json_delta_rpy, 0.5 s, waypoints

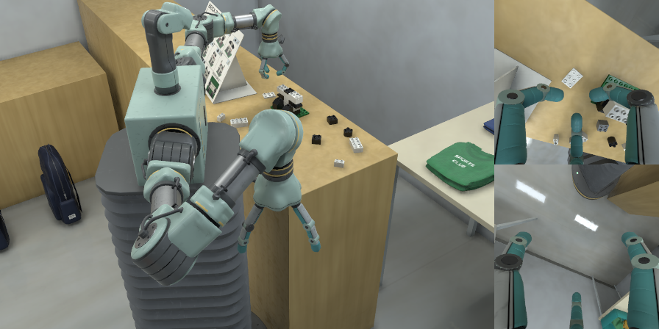R 277 -441 1292, 0 0 -100, 89 46 0, 142, tips 0 -82 147, 71 41 147, -71 41 147. L 316 707 1047, 0 -1 -100, 100 -8 0, 42, tips 0 29 133, 25 -15 133, -25 -15 133. Base. Camera 240 -1233 2048, -2 80 -59, 100 -2 -5

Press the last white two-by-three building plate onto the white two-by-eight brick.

{"right": {"position": {"x": 0.1, "y": -0.6, "z": -0.3}}, "left": {"position": {"x": -3.6, "y": 8.7, "z": -62.1}, "rotation": {"roll": 0.8, "pitch": 0.1, "yaw": 17.1}, "index": {"index_x": 0.1, "index_y": -0.2, "index_z": 0.0}, "middle": {"middle_x": -0.1, "middle_y": -0.1, "middle_z": -0.1}}}
